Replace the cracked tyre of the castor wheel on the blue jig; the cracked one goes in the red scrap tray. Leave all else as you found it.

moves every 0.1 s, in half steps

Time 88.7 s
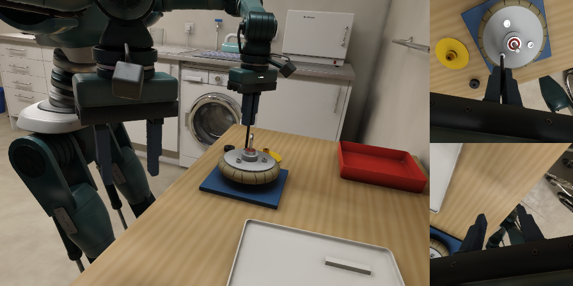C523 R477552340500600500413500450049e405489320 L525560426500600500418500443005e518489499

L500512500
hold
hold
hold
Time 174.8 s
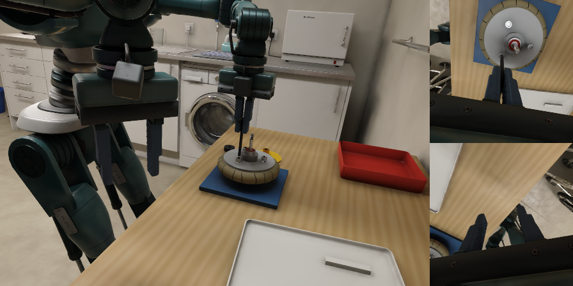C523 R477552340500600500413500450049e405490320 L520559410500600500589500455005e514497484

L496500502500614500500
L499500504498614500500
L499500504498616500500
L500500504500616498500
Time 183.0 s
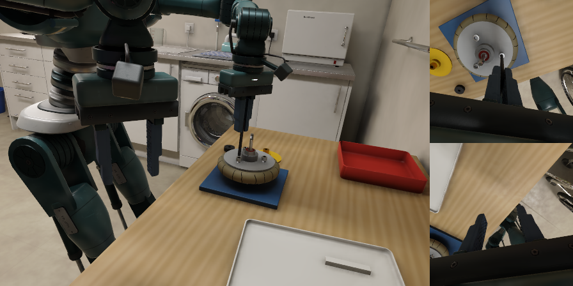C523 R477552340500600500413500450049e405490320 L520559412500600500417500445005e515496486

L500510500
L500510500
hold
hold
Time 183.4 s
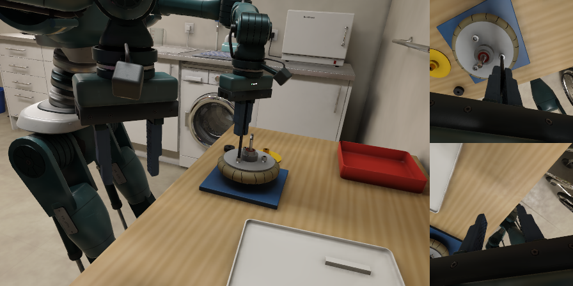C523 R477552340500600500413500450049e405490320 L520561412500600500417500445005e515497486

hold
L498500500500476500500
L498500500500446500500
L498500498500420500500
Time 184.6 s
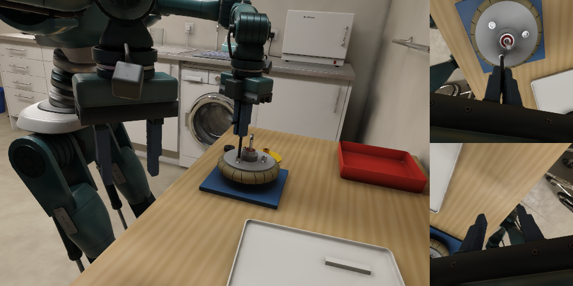C523 R477552340500600500413500450049e405490320 L520561410500600500573500432005e514498485

L504500500502390502500
L504500500502390500500
L502500500502390500500
L502500502502392500500
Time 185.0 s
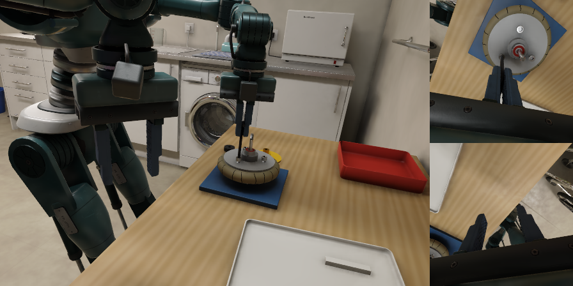C523 R477552340500600500413500450049e405490320 L520561410500600500600500498005e514499484

L502500502500392500500
L502500502500392502500
L502500502500390502500
L502500504502390502500e500508500
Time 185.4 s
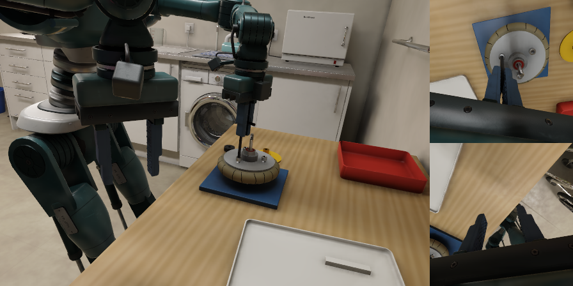C523 R477552340500600500413500450049e405490320 L521561411500600500562500579005e514499485

L500500504502390502500
L500498504500390500500
L500498504500392500500
L500498504500390502500
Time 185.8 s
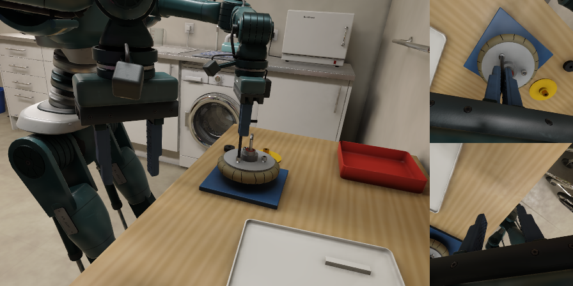C523 R477551340500600500413500450049e405490320 L521561411500600500484501599005e515501486

L498500502502390502500
L498500502502390502500
L496498502500394502500
L496500502500410500500e499514506
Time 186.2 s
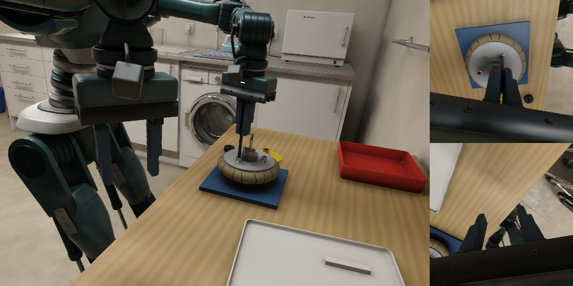C523 R477552340500600500413500450049e405490320 L521561412500600500417500555005e515501487

L498500502502434500500
L500500500500464500500
hold
hold
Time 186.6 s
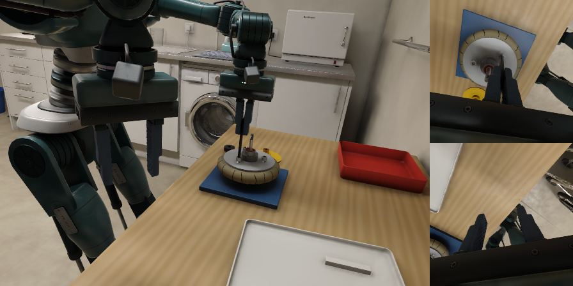C523 R477552340500600500413500450049e405489320 L521561412500600500404500527005e514503487

hold
L500478500
L500454500
L500434500
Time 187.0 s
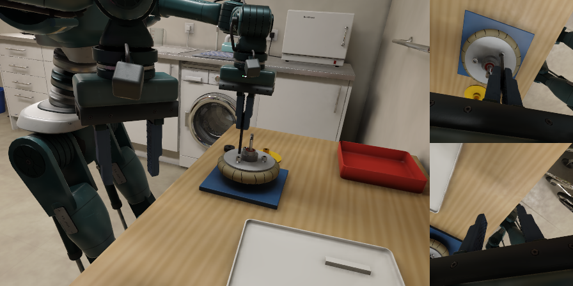C523 R477552340500600500413500450049e405489320 L521558412500600500404500527005e515501487

L500424504
L504428520
L509442539
L515468571
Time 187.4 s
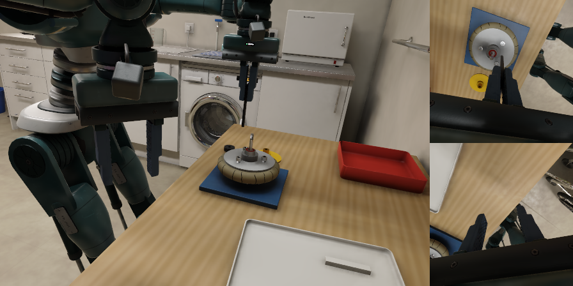C523 R477552340500600500413500450049e405489320 L521542415500600500404501527005e516493491

R502500504500498500500 L520490596
R515502520500494500500 L522498610
R528504543500490500500 L522498610
R545506567500482500500 L524500610
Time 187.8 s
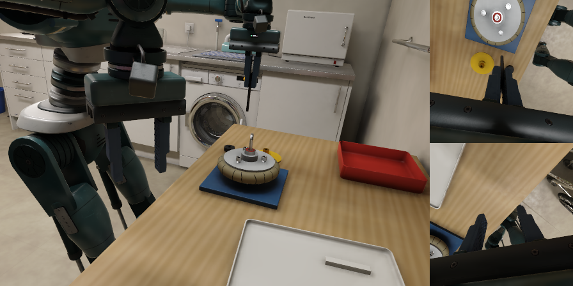C523 R479552343500600500415500448049e410491319 L525540436501600499404501527005e518493514

R559508587500476500500 L524500610
R566510597500476500500e617534502 L524500610
R567510599500476500500e623530513 L524498610
R567508599500474500500e624526525 L524498610
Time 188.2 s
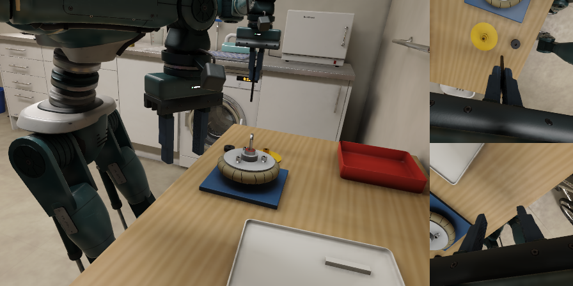C523 R492554362500600500425500434049e434498320 L530540460500600499404500527005e513494536

R567510601500474500500e624526537 L524498610
R567510601500474500500e619522548 L523500606
R567510601500474500500 L523498600
R567510599500474498500 L516498581
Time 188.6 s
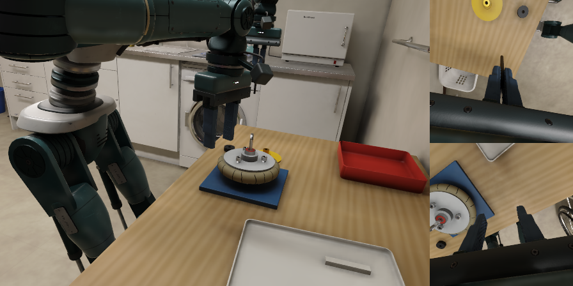C523 R509556387499600499441499419049e461503330 L536539487500600499404500527005e504494554

R567510599502474498500 L511498557
R566510597502476500500 L506500530
R564508595502476500500 L503500510
R552506576500480498500
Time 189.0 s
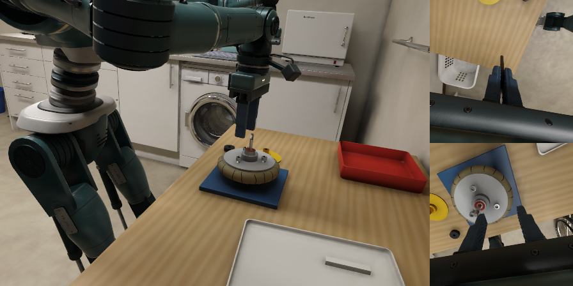C523 R523558409499600500458500409049e480506347 L537539495500600500404500527005e500494559

R537506552500486498500
R519504526
R505500507
hold
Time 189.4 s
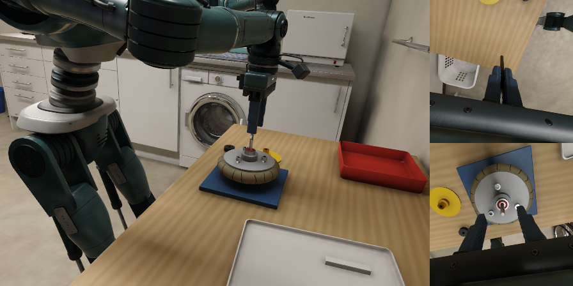C523 R528559416500600500463499407049e485506355 L537539495500600500404500527005e500494559

hold
R500522500500498500500
R498544500
R498558500
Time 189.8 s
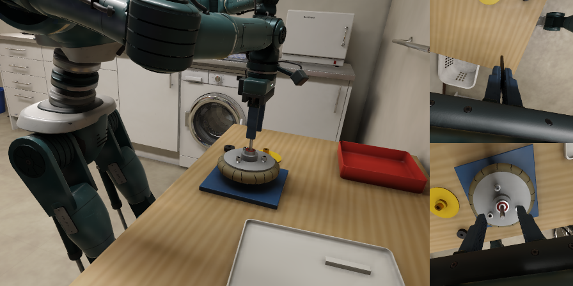C523 R528562417500600500464500407049e485508355 L537539495500600500404500527005e500494559

R498560500502498500500
R498558498
R498548498
R500528500
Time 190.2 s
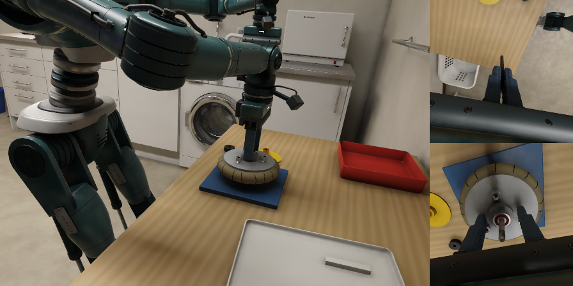C523 R528575416500600500465500406049e483514355 L537539495500600500404500527005e500494559

hold
hold
R500498500500500498460
R500498500500500498460
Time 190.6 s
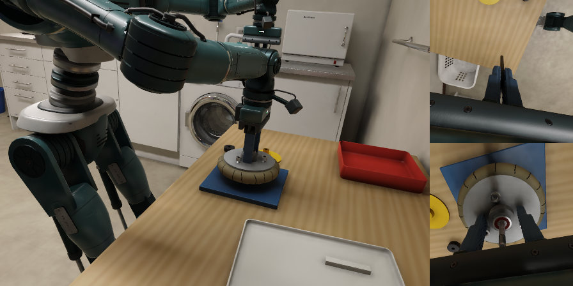C523 R527577416500600500465500406048e483514355 L537539495500600500404500527005e500494559

R500500500500500500460
R500500500500500500490
R500500500500500500490
R500500500500500500490
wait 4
R500494500
R500488500
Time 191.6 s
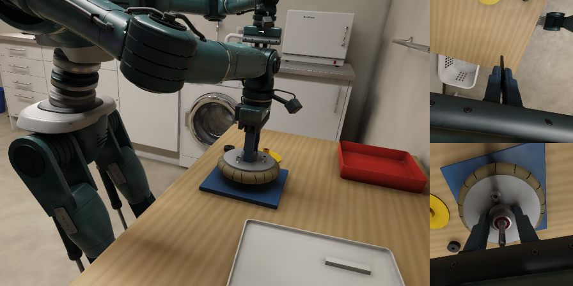C523 R527577416500600500465500406039e483514355 L537539495500600500404500527005e500494559

R500486500
R500486500
hold
R500496500
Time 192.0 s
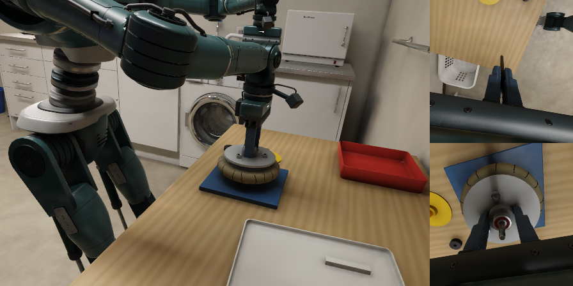C523 R528574416501600500465501406039e483513355 L537539495500600500404500527005e500494559

hold
hold
R500476500
R500452500
R500436500
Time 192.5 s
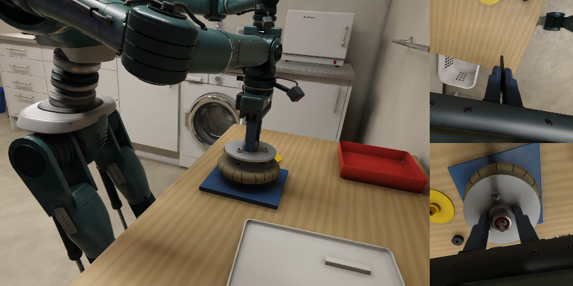C523 R528569416501600500465501406039e484511354 L537539495500600500404500527005e500494559

R502432500
R511434493
R524446481
R551468457
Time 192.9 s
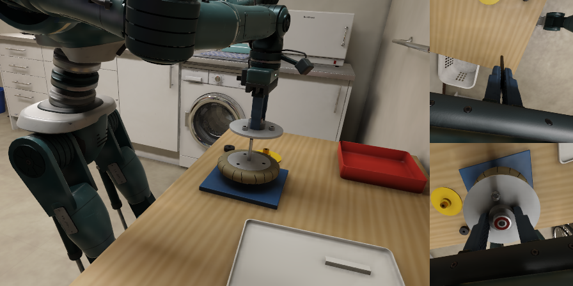C523 R529556415500600500465501406039e485504353 L537539495500600500404500527005e500494559

R576490434
R589498424
R593502422498500500500
R590518426
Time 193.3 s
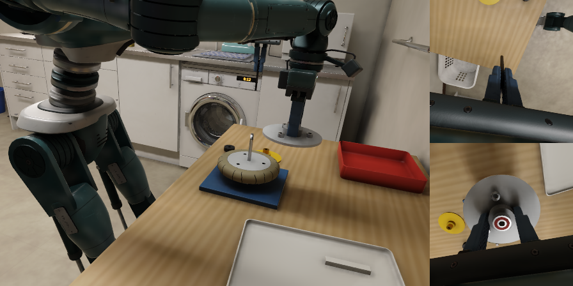C523 R548554399499600500465500406039e487502356 L537539495500600500404500527005e500494559

R580542434
R557576453
R529604474
R511614491
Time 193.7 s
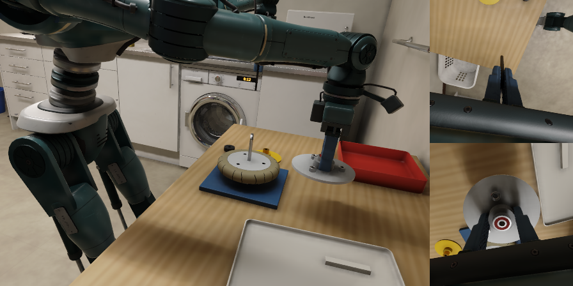C523 R560566389499600500465500406039e490507364 L537539495500600500404500527005e500494559

R504608498
R500582500500498498500
R498552500
R500530500
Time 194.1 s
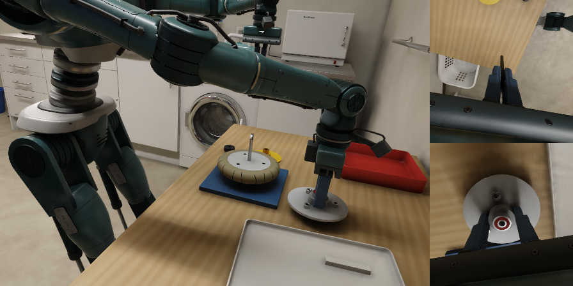C523 R561587388500600500466500406039e490515369 L537539495500600500404500527005e500494559

R498520502
R500516502
R500516500
hold
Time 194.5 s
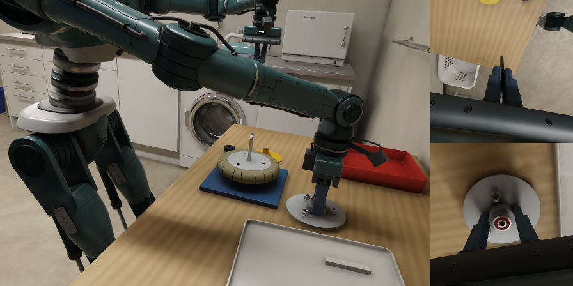C523 R561591388500600500466500406039e490517371 L537539495500600500404500527005e500494559

hold
R500500500
hold
R500500500500500500510
R500500500500500500509
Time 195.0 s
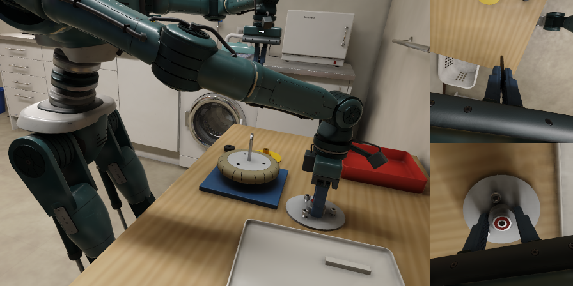C523 R561592388500600500466500406045e490517372 L537539495500600500404500527005e500494559

hold
hold
R500496500
R500478500
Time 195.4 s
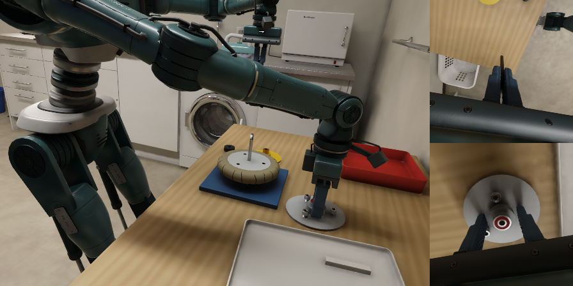C523 R561592388500600500466500406048e490517371 L537539495500600500404500527005e500494559

R500452500
R500420500
R496398500500502500488
R484396500502508500500
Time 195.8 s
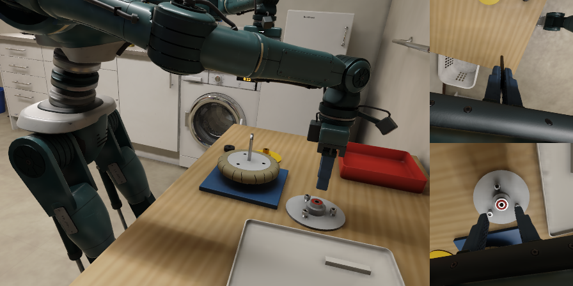C523 R560573388501600500464500407038e490510365 L537539495500600500404500527005e500494559

R470410502506518497500
R468442504517542494500
R472468505527568491500
R473484507533580492500
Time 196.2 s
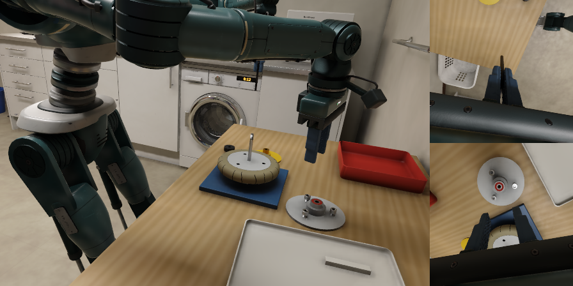C523 R554561389509599513433516427036e483506351 L537539495500600500404500527005e500494559

R471488508537580493500
R467490506540580499500
R463492507543578503500
R461494507545576506500
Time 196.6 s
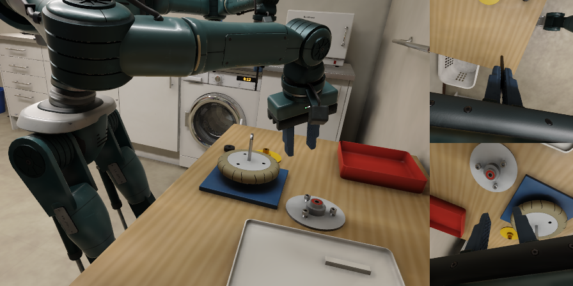C523 R546559390523591533406530485036e469510338 L537539495500600500404500527005e500494559

R459494507548574512500
R459492507550570516500
R459492507553568518500
R458494505555566521500
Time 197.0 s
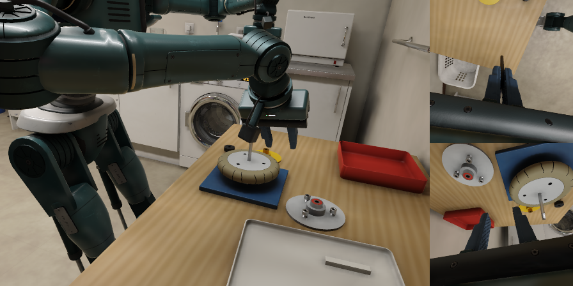C523 R537557392536578551411512544036e453514329 L537539495500600500404500527005e500494559

R458492505558562525500
R458490505560558529500
R458492505562554531500
R458492503564550532500
